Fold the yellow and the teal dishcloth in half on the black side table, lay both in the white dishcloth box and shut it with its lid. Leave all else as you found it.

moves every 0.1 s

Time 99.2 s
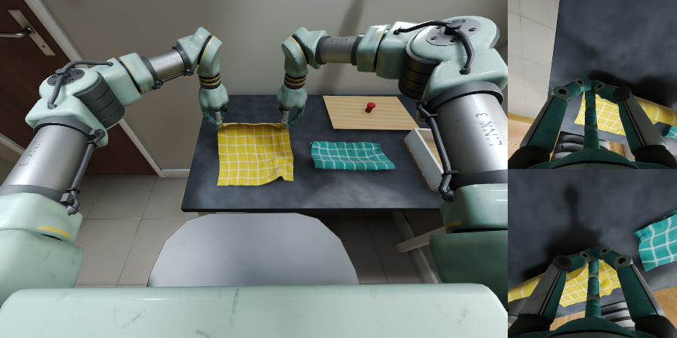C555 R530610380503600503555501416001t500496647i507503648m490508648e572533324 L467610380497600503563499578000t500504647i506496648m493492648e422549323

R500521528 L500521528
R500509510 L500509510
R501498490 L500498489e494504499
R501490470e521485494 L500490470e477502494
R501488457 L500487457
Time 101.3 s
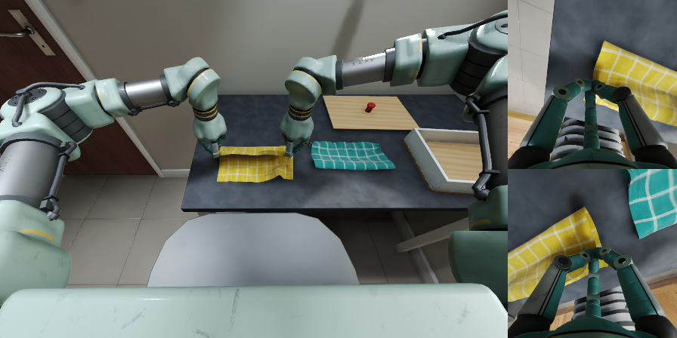C555 R530613349503600504555502417001t500496647i507503648m490508648e588528318 L468613348497600504563499578000t500504647i506496648m493492648e405555316

R503511465500499500500 L503511464500499500500e495515496
R503513465 L503513464e496517496
R503518469 L503518467e497519496
R502521474 L502520473e498519496
R501521480 L501521479e498519496
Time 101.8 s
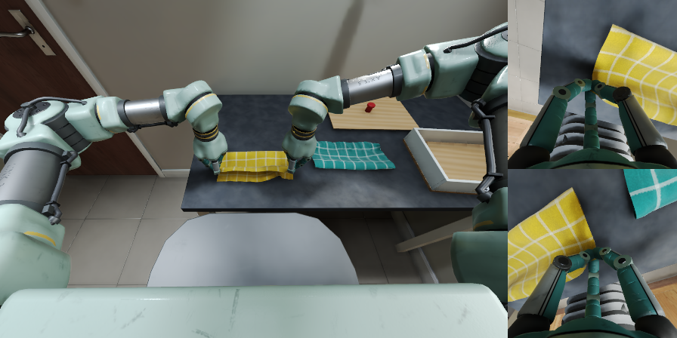C554 R531619337503600504556502417001t500496647i507503648m490508648e591531317 L469619335497600504563499578000t500504647i506496648m493492648e403561315

R501517485 L500517485
L500511491
R500505495
hold
hold
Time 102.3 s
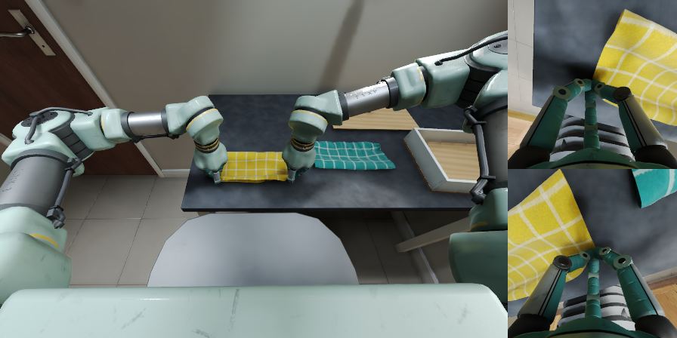C554 R532623333503600504556502417001t500496647i507503648m490508648e592534318 L469623332497600504562499578000t500504647i506496648m493492648e402565314

R500499499
hold
Rm520486487 Li481511487
Rt500507494i487493490m514489490 Lt500491494i488507491m512511491
Rt500495498i499500496m502496496 Lt500504497i500500496m500504496
Rt500487499i508506498m494501498 Lt500513499i509495499m492499499
Rt500487500i509508499m493503499 Lt500514500i510493500m490498499
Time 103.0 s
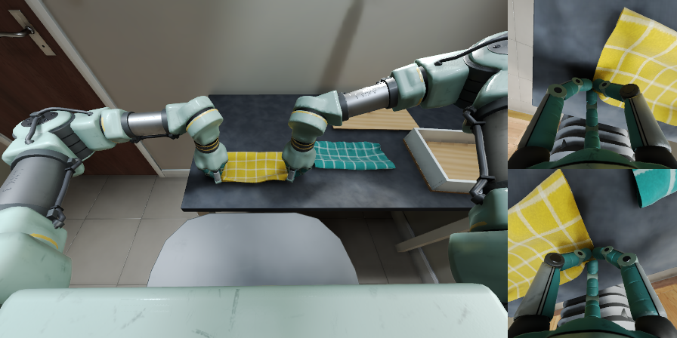C554 R531624333503600504556502417006t500490645i509504646m489507646e592534318 L469623332497600504562499578004t500510646i508496645m491494646e402565314

Rt500489501i509507501m493504501 Lt500511501m491497501
Rt500496501i505503501m497502501 Lt500504501m496498501
Ri501500501
Rt500501500 Lt500499500
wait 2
R500491499t500492500i508504500m493504500 L500491499t500508500i507496500m493496500
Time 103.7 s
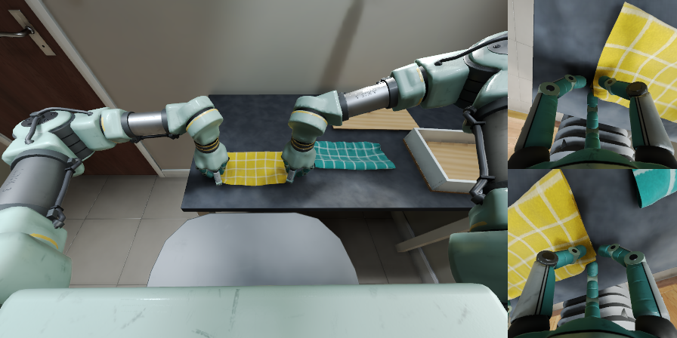C554 R532624333503600504556502417023t500480646i516509647m483510647e592534317 L469623332497600504562499578023t500519647i517490647m483490647e402565314

R500482500500499500500t500489500i510506500m490505500 L500482500t500511500i510495500m490494500
R498470508500496500500 L502470507500503500500
R496463516499491500500m495503500 L504463516500506500500
R493464528499486500500 L507464529499510500500
R491469537498482501500 L510469538498513499500
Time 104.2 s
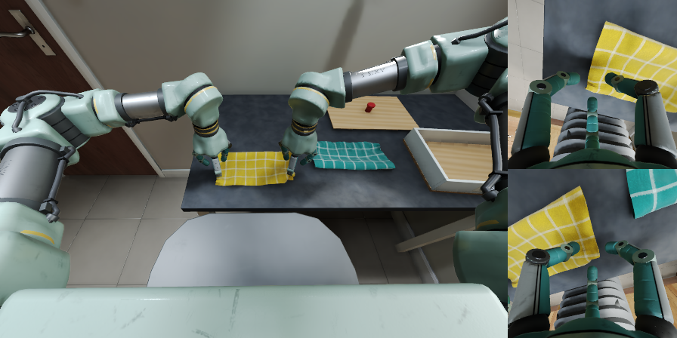C554 R530613339502600503564501423045t500470646i526515647m474515647e591527316 L470612338497600504567499574045t500530647i526485647m473485647e404557316

R490474543498480501500 L511474544498516499500
R490477545498479501500 L512477546498517499500
R490478544499479501500 L511478545499516499500
R490480541499479501500 L510480542499515499500
R492483534499483501500 L508483535499513499500
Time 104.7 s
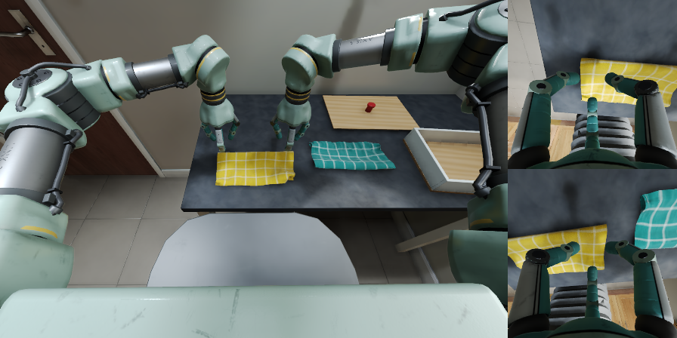C554 R526604356500600501582500443045t500470646i526515647m473515647e583524318 L475604355499600501582500558045t500530647i527485647m473484647e412548320

R494487526499486501500 L507486527499510499500
R496491516 L504491516
L502494508500503500500
L501497502
L500498500501501500500
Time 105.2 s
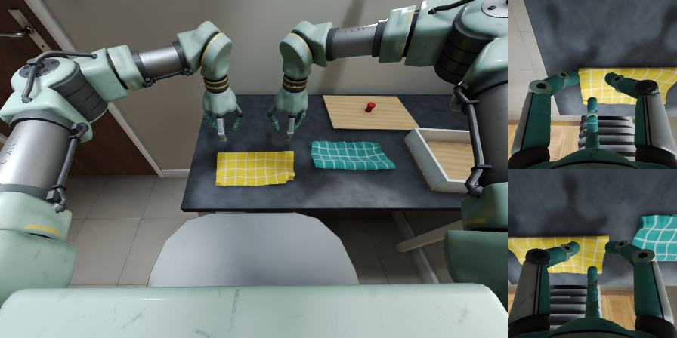C555 R525602361500600500587500451045t500470646i526515647m473515647e579524319 L476602360500600500585500552045t500530647i527485647m473484647e417545321

hold
hold
R499509498 L499508497
R498520496 L499520495
R497535494500499500500 L498535493
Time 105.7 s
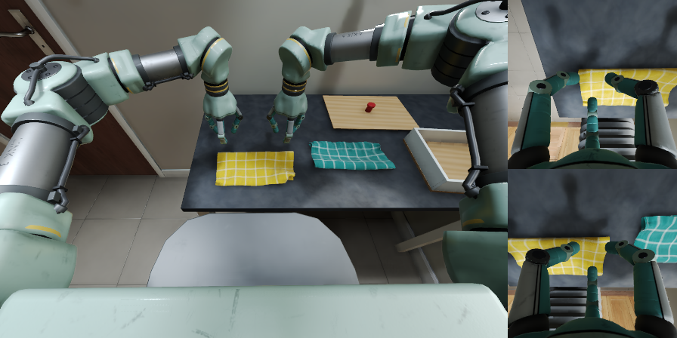C554 R525605361500600500587500451045t500470646i526515647m473515647e579525320 L476605360500600501586500551045t500530647i527485647m473484647e417546321

R497545493 L497546492500499500500e496537498
R498549494 L497549493
R499546495 L498546494
R499536497 L499536496
R499525498501500500500 L500526497
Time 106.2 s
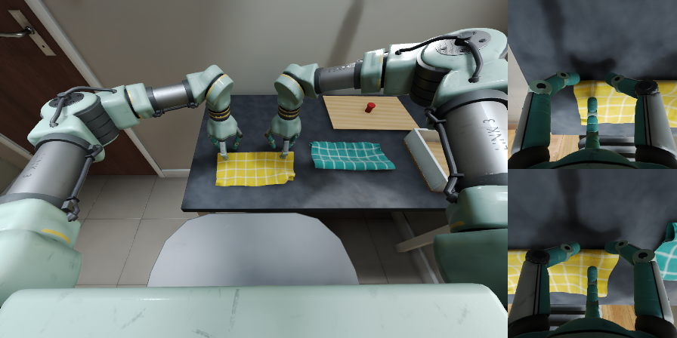C555 R524623359500600500588500452045t500470646i526515647m473515647e578536323 L475623358500600500585500552045t500530647i527485647m473484647e416559320

R500514498 L500514498
L500507498
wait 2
R500499499
hold
Rt500504500i496498500m504498500 Lt500495500i496502500m504502500
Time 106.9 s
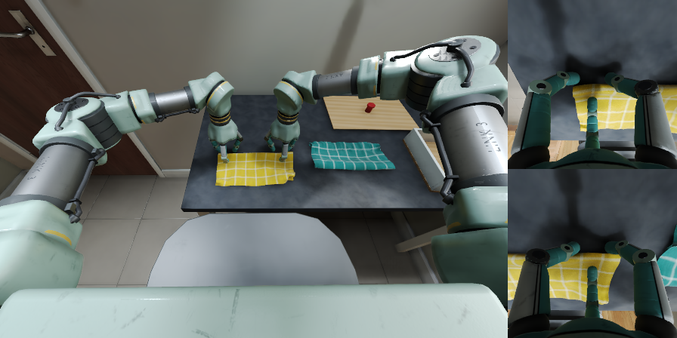C554 R524626359500600500588500452045t500470646i526515647m474515647e578538323 L475626358500600500585500552045t500530647i527485647m474485647e416562320

Rt500505500i495497500 Lt500494500m505503500
Rt500505500i495497500m504498500 Lt500494500i496502500
Rt500505500i495497500m504497500 Lt500494500i496502500m505503500
Rt500505500i495497500m504497500 Lt500494500i496502500m505503500
Rt500505500i495497500m504497500 Lt500494500i496502500m505503500
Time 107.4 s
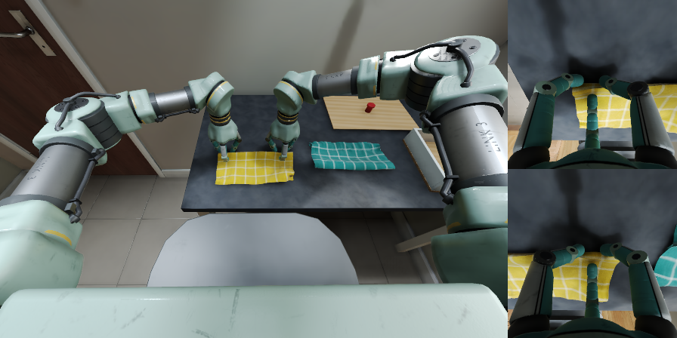C554 R524626359500600500588500452028t500479646i519511647m479511647e578538323 L475626358500600500585500552028t500520647i520488647m480489647e416562320

Rt500505500i495497500m505498500 Lt500494500i496502500m505503500
Rt500505500i495497500m505498500 Lt500494500i496502500m505503500
Rt500505500i495497500m505498500 Lt500494500i496503500m505503500
Rt500505500i495497500m505497500 Lt500494500i495503500m505503500
Rt500505500i495497499m505497500 Lt500494500i495503500m505503500
